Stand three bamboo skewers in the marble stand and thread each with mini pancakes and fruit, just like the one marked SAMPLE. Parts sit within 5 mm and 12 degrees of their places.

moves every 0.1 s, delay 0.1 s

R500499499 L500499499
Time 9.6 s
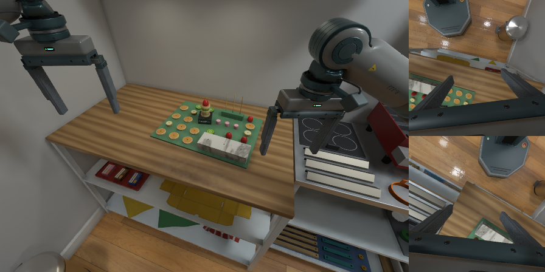C543 R557590331500600500400500496128e631560314 L425568347500600500400500496128e364538301 E498542

B500501497
B501504491
B502508482
B502512473
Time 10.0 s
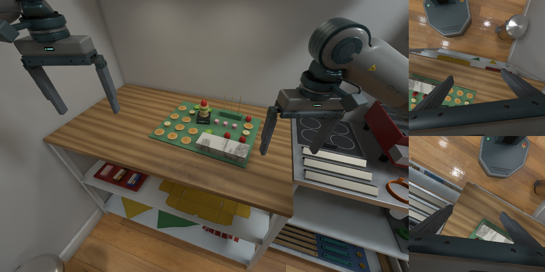C543 R557590331500600500400500496128e631560315 L425568347500600500400500496128e363538301 E498542

B503515464
B504518455
B505522448
B506525441
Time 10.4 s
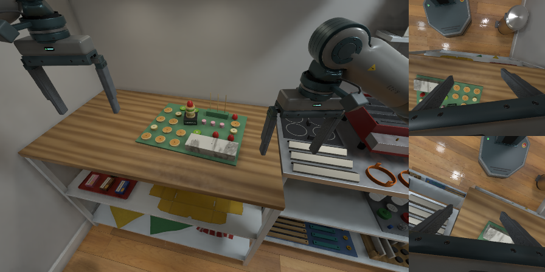C543 R557590331500600500400500496128e630560316 L425568347500600500400500496128e363538299 E498542

B507527435
B507529429
B508531425
B508532422
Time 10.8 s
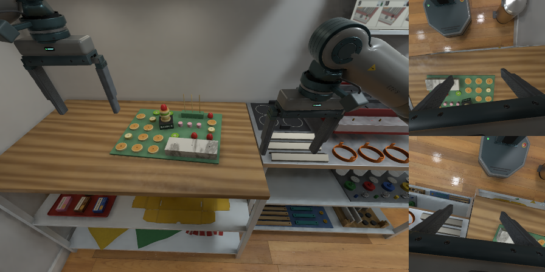C543 R557590331500600500400500496128e630560317 L425568347500600500400500496128e363538297 E498542

B508533420
B509534418
B509534418
B509533419
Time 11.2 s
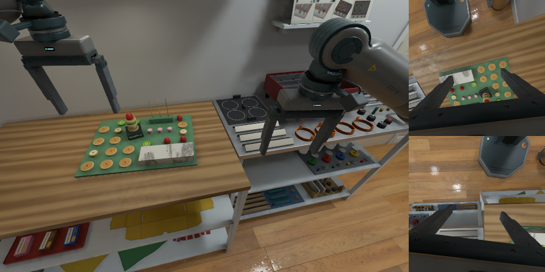C543 R557590331500600500400500496128e630560318 L425568347500600500400500496128e363538297 E498542

B508532422
B508531425
B507529429
B507527434
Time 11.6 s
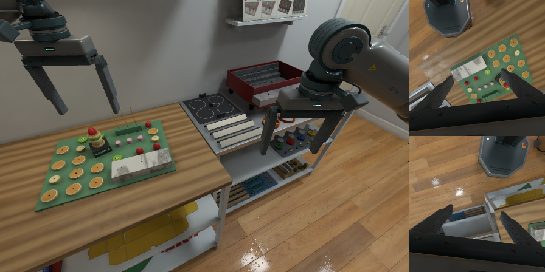C543 R557590331500600500400500496128e630560317 L425568347500600500400500496128e363538298 E498542

B506525440
B505522446
B504519454
B503516463
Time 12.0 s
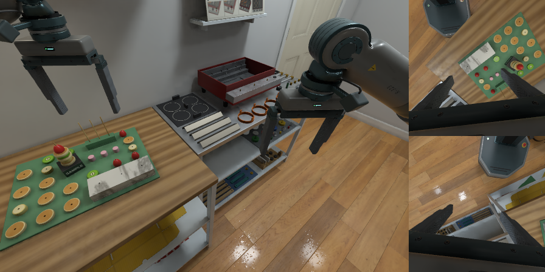C543 R558590331500600500400500496128e631560316 L425568347500600500400500496128e363538299 E498542

B502512471
B502508480
B501504489
hold
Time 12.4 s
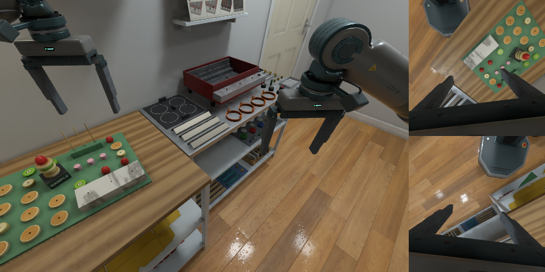C543 R558590331500600500400500496128e631560314 L425568347500600500400500496128e364538301 E498542

hold
hold
hold
hold
E508500
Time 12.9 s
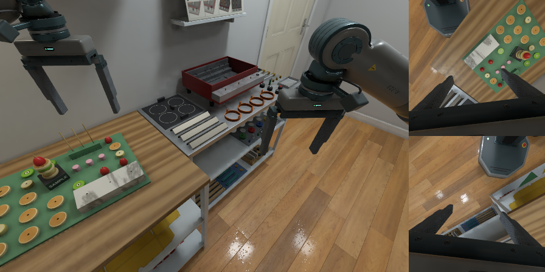C543 R557590331500600500400500496128e631560314 L425568347500600500400500496128e364538302 E498542

E531501
E563503
E596505
E620506
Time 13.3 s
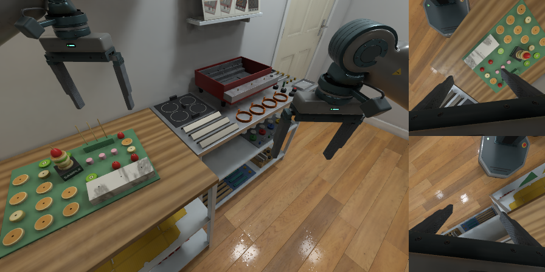C543 R568590325500600500400500507128e640560299 L438568354500600500400500507128e372538316 E504542

E629506
E621506
E598505
E564503
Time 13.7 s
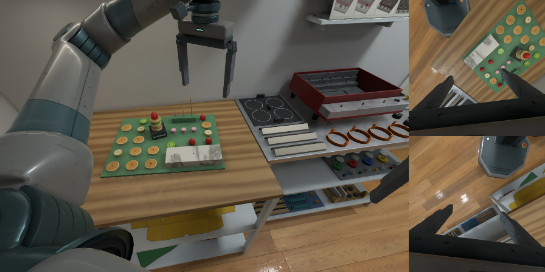C544 R608590278500600500417500556128e657559220 L510568369500600500417500556128e434537368 E534543

hold
hold
hold
hold
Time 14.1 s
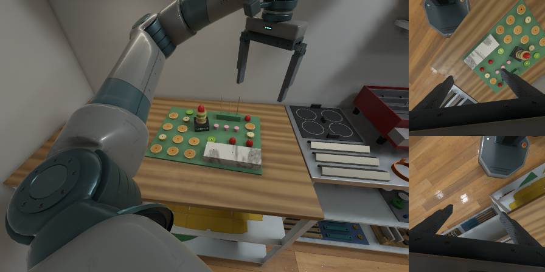C545 R616589254500600500431500573128e652559186 L541567364500600500431500573128e466537380 E547544

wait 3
Le498493499
Le494484497
Le489478496
Le490473494
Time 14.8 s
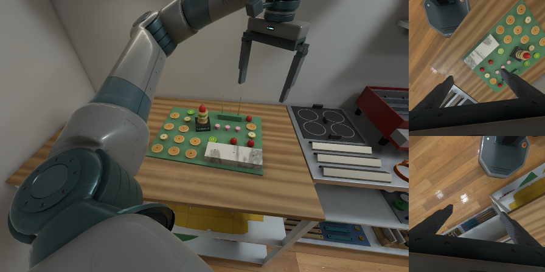C545 R616589253500600500432500573128e652559186 L541568363500600500432500573128e466535379 E547544

Le490471493
Le490473493
Le491473492
Le492472491
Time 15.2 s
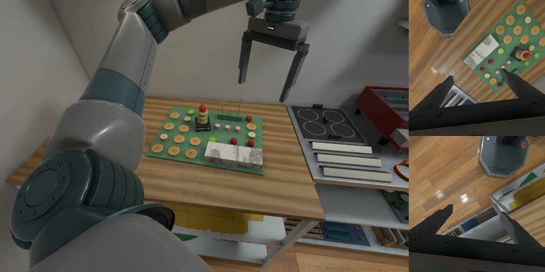C545 R616589253500600500432500573128e652559186 L541567363500600500432500573128e462526377 E547544

Le493473491
hold
Le498489496
hold
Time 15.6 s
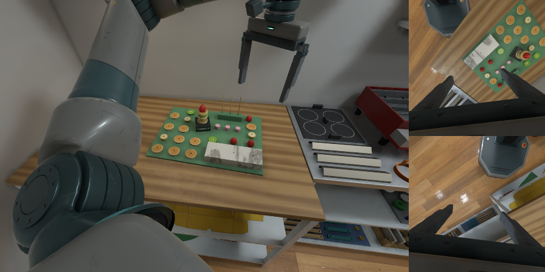C545 R616589253500600500432500573128e652559186 L541568363500600500432500573128e459517375 E547544

hold
hold
L498500501500500500460
L495505511500498500460
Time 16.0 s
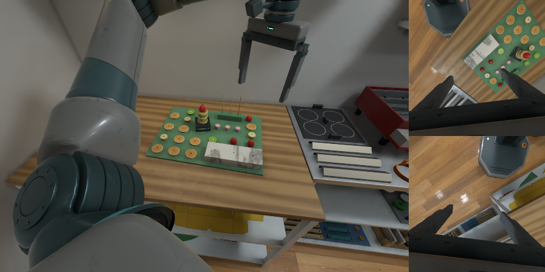C545 R616589253500600500432500573128e652559186 L541567363500600500432500573128e458516374 E547544

L491512524500496500460
L487521540500492500460
L483528552500488500460
L481531558500485500461e483521505
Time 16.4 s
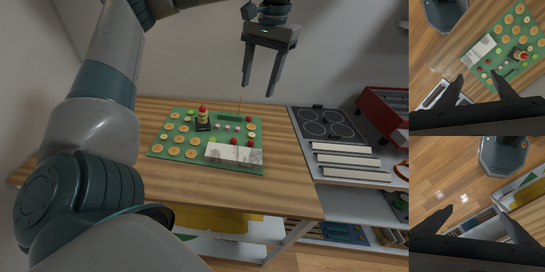C545 R616589253500600500432500573128e652559186 L539571370500600500429500570058e455519375 E547544

L480532560501484500500e485519504
L480531561501483500500e488519504
L481531561501483500500e492518504
L481532561501483500500
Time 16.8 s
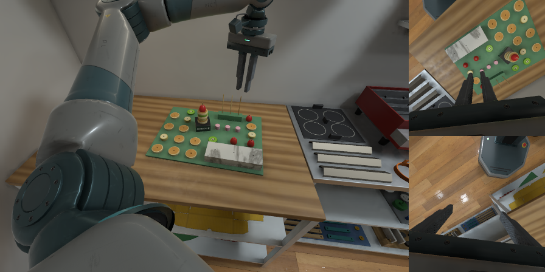C545 R616589253500600500432500573128e652559186 L533582390500600499417500556019e450526377 E547544

L481532561502484500500
L481532561502484500500
L481531560502484500500
L484526551501483500500
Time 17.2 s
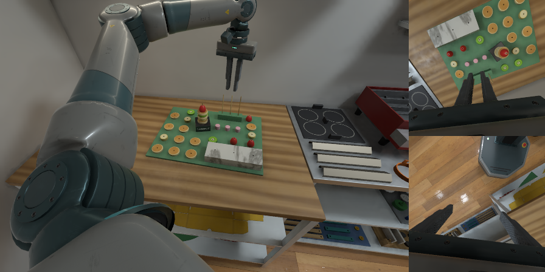C545 R616589253500600500432500573128e652559186 L527593411500600499408500540019e449532378 E547544

L487520540501484500500
L492512524501489500500
L497505511502494500500
hold
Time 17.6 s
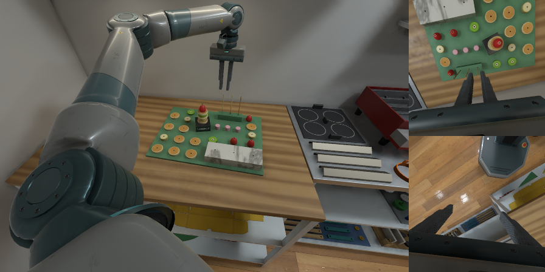C545 R616589253500600500432500573128e652559185 L522601426500600499403500523019e451537379 E547544

L500498499
hold
hold
hold
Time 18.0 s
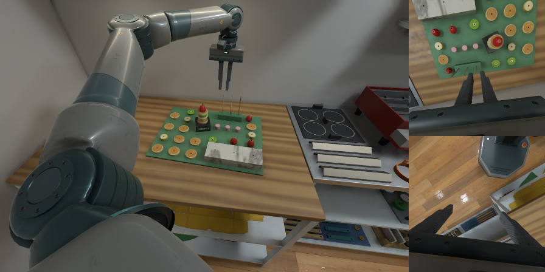C545 R616589253500600500432500573128e652559186 L522601427500600500402500521019e451537379 E547544

hold
L500497497
hold
hold
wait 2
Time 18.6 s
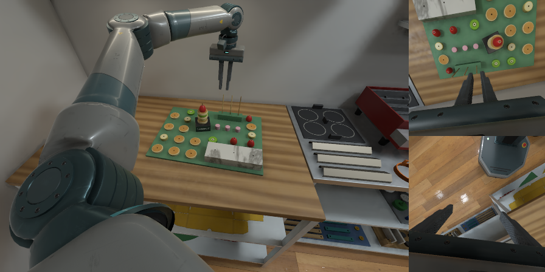C545 R616589253500600500432500573128e652559186 L522601426500600500402500521019e451537379 E547544

L501506500
L501515501
L501528501e506509502
L500538500
L500544499
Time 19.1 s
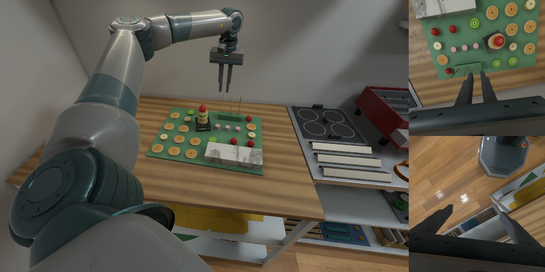C545 R616589253500600500432500573128e652559186 L522605427500600500402500521019e451538379 E547544

L499544499
L500537499500500499500
L500527499
L500515499
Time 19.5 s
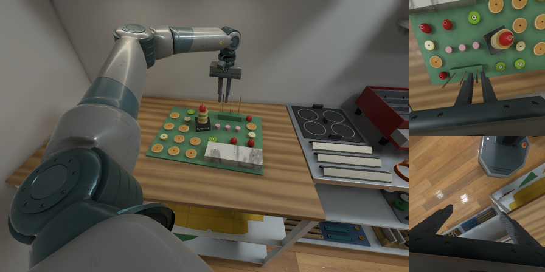C545 R616589253500600500432500573128e652559186 L522620427499600500402499521019e452543380 E547544

hold
L499501498
L499499498500500500481
hold
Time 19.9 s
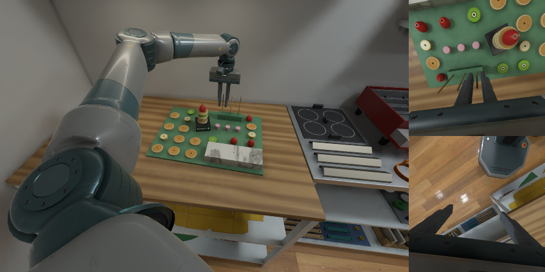C545 R616589253500600500432500573128e652559186 L522624427500600500402500521019e451545380 E547544

L500499499
hold
hold
hold
L500490499
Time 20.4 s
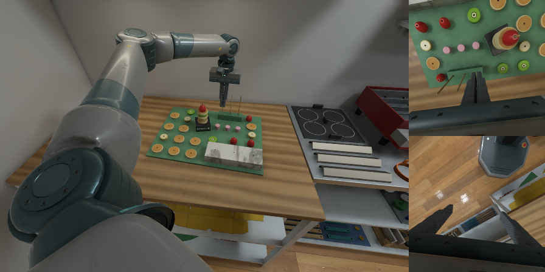C545 R616589253500600500432500573128e652559186 L522624427500600500402500521003e452545380 E547544

L500480499
L500468499
L498463495
L495470477e488486497
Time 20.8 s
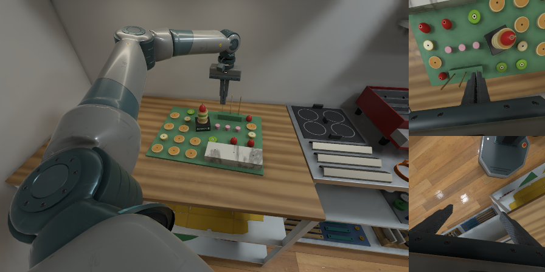C545 R616589253500600500432500573128e652559186 L522619427500600500402500521003e451544380 E547544

L491482455e474489495
L488492439
L487496432
L487497431499500500500
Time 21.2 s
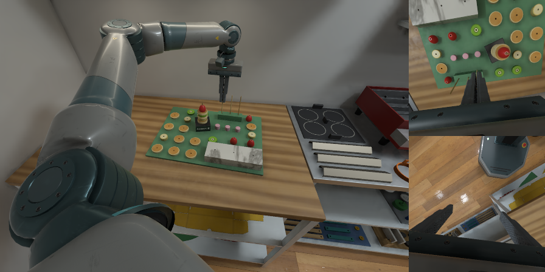C545 R616589253500600500432500573128e652559186 L520612416500600501402500521003e443540378 E547544

L487497431
L487497430
L487497430
L487498430e484499495
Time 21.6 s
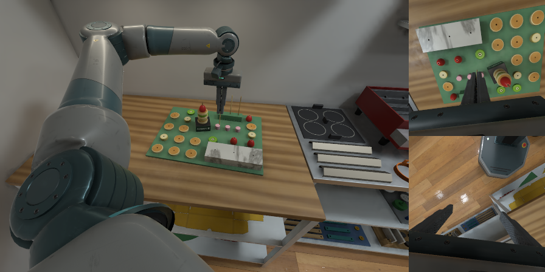C545 R617589253500600500432500573128e652559186 L516611394500600501402500521003e432541376 E547544

L487498432e489499496
L488498441e493498497
L491498454e496498498
L494499472
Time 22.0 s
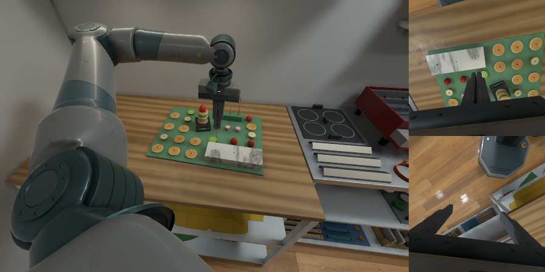C545 R617589253500600500432500573128e652559186 L512611372500600501402500521003e427541374 E547544

hold
L499499494
hold
hold
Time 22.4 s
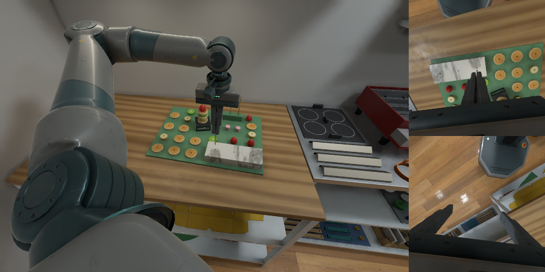C545 R617589253500600500432500573128e652559186 L511610365500600500402500521003e426540374 E547544

hold
L500506500
L500513500
L500516500
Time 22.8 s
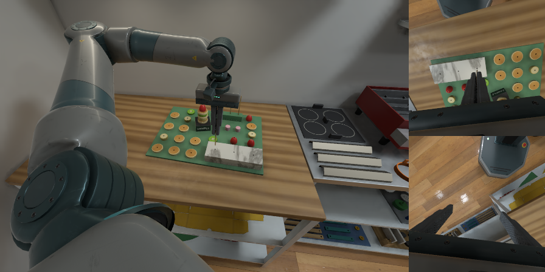C545 R617589253500600500432500573128e652559186 L511611365500600500402500521003e426540374 E547544

L500514499
L500512499
L499510499
L499507499
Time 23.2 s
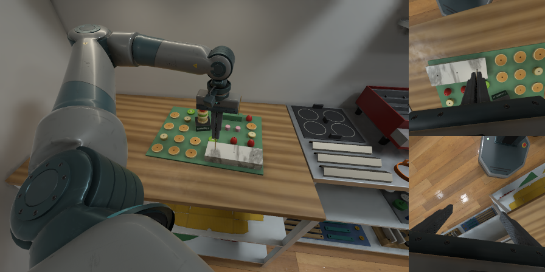C545 R617589253500600500432500573128e652559186 L511616365500600500402500521003e427542374 E547544

hold
hold
L500499499
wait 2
L500507499
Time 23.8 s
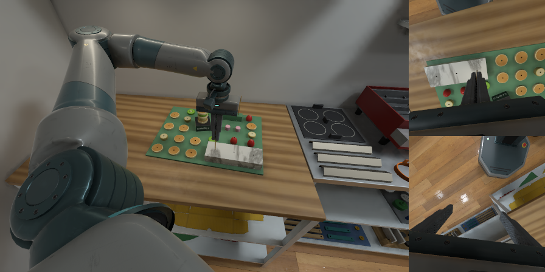C545 R617589253500600500432500573128e652559186 L511618365500600500402500521003e427543374 E547544

L500514499
L499517499
L499514499500500500516
L499508499
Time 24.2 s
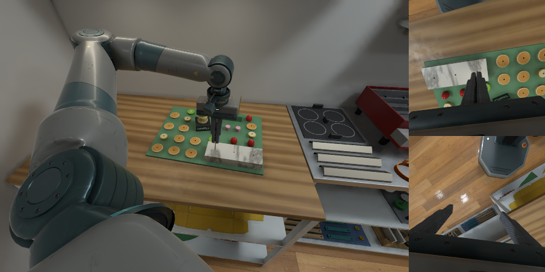C545 R617589253500600500432500573128e652559186 L511622365500600500402500521003e427544375 E547544

L500503499
hold
hold
hold
L499486499
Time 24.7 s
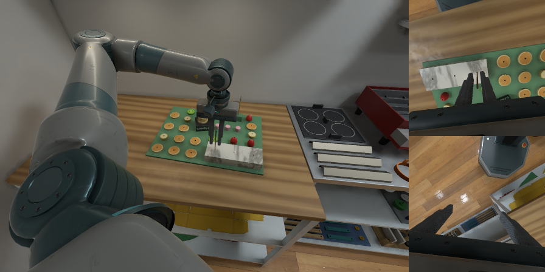C545 R617589253500600500432500573128e652559186 L511624365500600500402500521019e427545375 E547544

L500472499
L501455502e500482498
L503448509
L509457526
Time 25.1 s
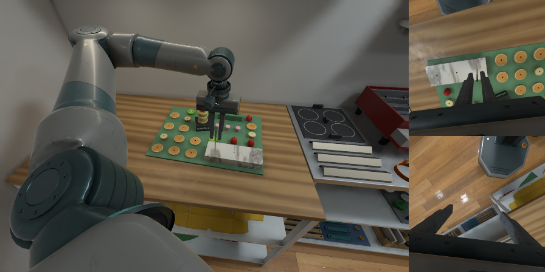C545 R617589253500600500432500573128e652559186 L511614366500600500402500521019e427543374 E547544

L516473543
L520488556
L522495561
L522496563e531495508
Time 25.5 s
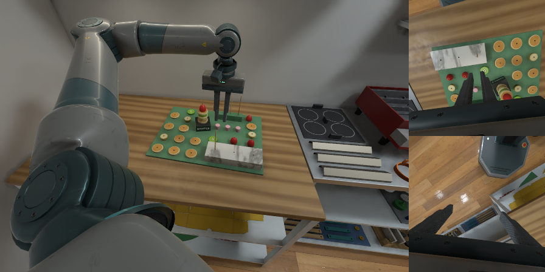C545 R617589253500600500432500573128e652559186 L516605380500600499402500521019e430538375 E547544

L522497562e534495508
L522497563e536493507
L522497563
L522497563
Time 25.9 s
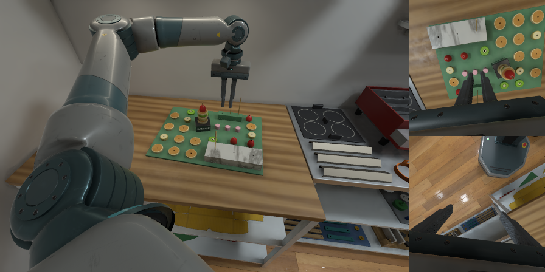C545 R616589253500600500432500573128e652559186 L524605401500600498402500521019e441537378 E547544

L522498561
L519498553
L515499541
L509498525
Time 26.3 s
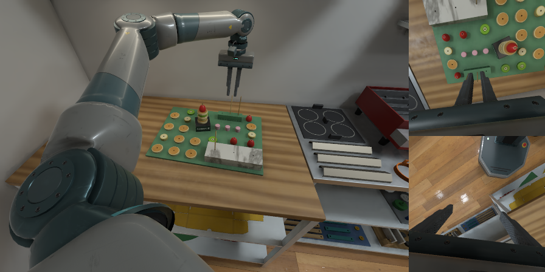C545 R616589253500600500432500573128e652559186 L531604421500600498402500521019e455537379 E547544

hold
hold
L499499500
hold
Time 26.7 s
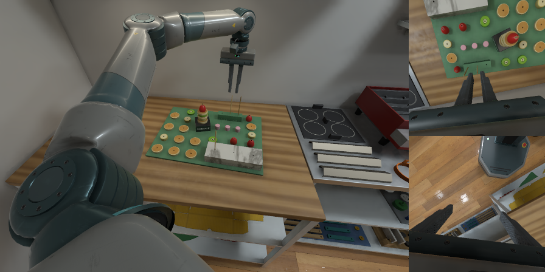C545 R616589253500600500432500573128e652559186 L532604425500600499402500521019e460537380 E547544

hold
hold
L499509499
L498521499
L498539499
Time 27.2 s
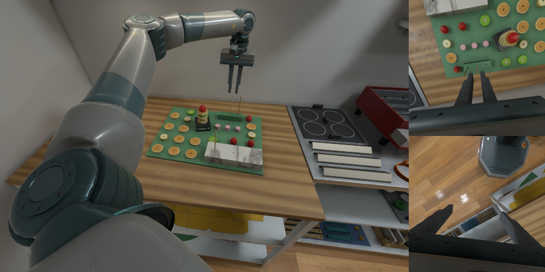C545 R616589253500600500432500573128e652559186 L532606425500600500402500521019e460537380 E547544

L499549499
L499548499e504519502
L499538498
L500522498
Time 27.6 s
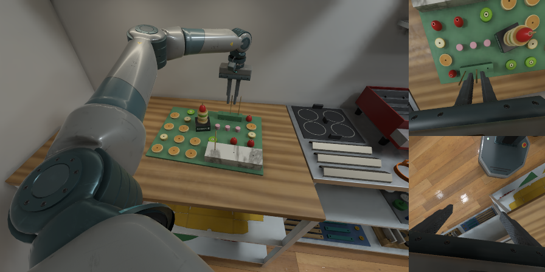C545 R616589253500600500432500573128e652559185 L532621426499600500402500521019e460543380 E547544

hold
hold
L500500499500500500481
L499499499
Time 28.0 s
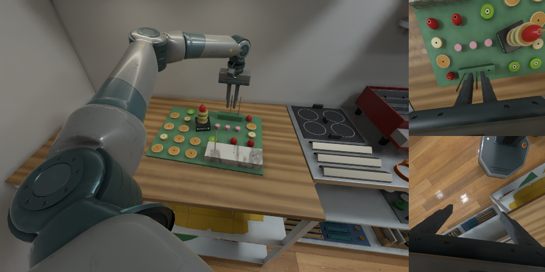C545 R616589253500600500432500573128e652559186 L532625425500600500402500521016e460545381 E547544

L499499499
hold
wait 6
L498491499
L498481499
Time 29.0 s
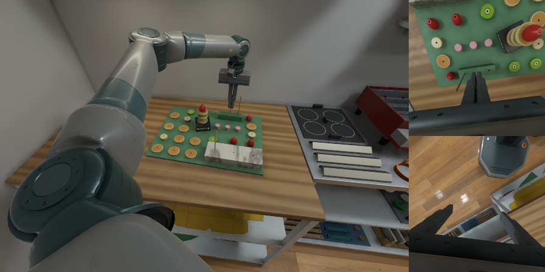C545 R616589253500600500432500573128e652559186 L532625425500600500402500521003e460545381 E547544

L498468499
L498462495
L498469476
L498482455
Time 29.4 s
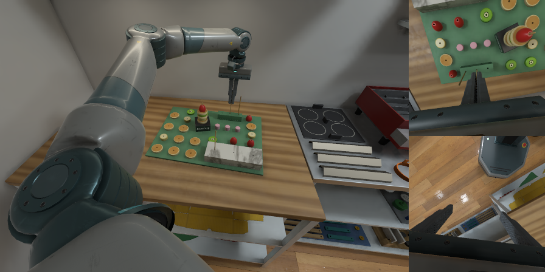C545 R616589253500600500432500573128e652559186 L532617425500600500402500521003e459542380 E547544

L497492439
L497496432e476494497
L496497429
L497497429
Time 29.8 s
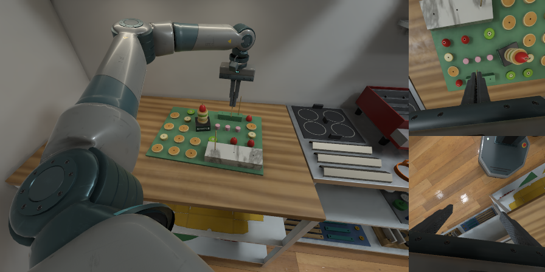C545 R616589253500600500432500573128e652559186 L531613409500600501402499521003e451539379 E547544

L496498429499500500500
L497498429
L496498429
L497497430e503493499
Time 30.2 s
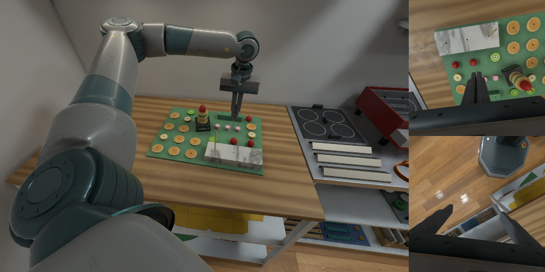C545 R616589253500600500432500573128e652559186 L530612386500600501402500521003e445538379 E547544

L497498440
L498498453
L498499471
L499499485
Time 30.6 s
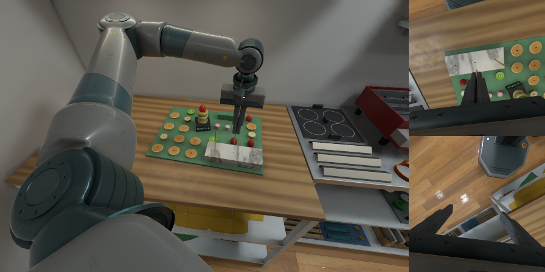C545 R617589253500600500432500573128e652559186 L529612365500600501402500521003e446536379 E547544

hold
hold
hold
L500506498
